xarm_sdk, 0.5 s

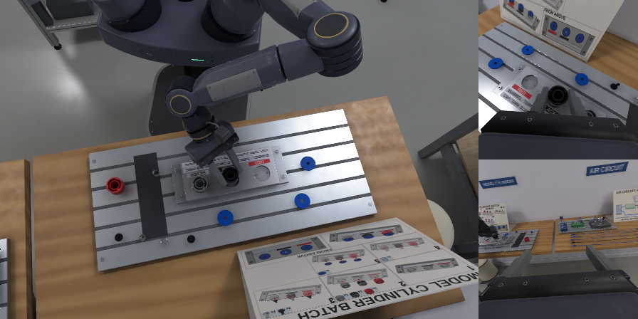R 237 -497 274, 91 30 -30, 31 -95 -2, 110. L 521 189 65, 49 49 -72, 71 -70 1, 39. Base. Camera 759 202 876, -32 1 -95, -10 99 4
right.set_servo_cartesian([236.8, -497.3, 274.5, -177.0, -72.7, 15.3])
right.set_gripper_position(850)
left.set_servo_cartesian([521.3, 188.6, 64.6, 179.5, -44.1, 45.9])
left.set_gripper_position(299)
base.move(0.0, 0.0, 0.0)

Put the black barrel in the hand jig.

right.set_servo_cartesian([237.0, -497.5, 274.1, -177.1, -72.8, 15.3])
left.set_servo_cartesian([519.5, 191.4, 55.1, 180.2, -44.2, 45.9])
left.set_gripper_position(0)
